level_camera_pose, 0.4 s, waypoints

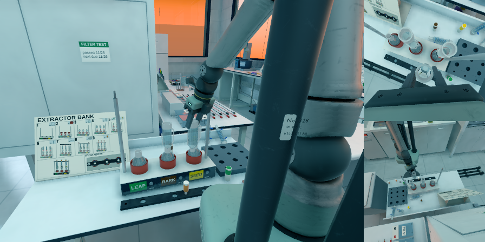R 46 269 660, -23 94 25, 74 0 67, 41. Base. Camera 569, 0 36 93, 100 -1 0
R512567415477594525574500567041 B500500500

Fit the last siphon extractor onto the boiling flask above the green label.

R477562409477594526575500566030
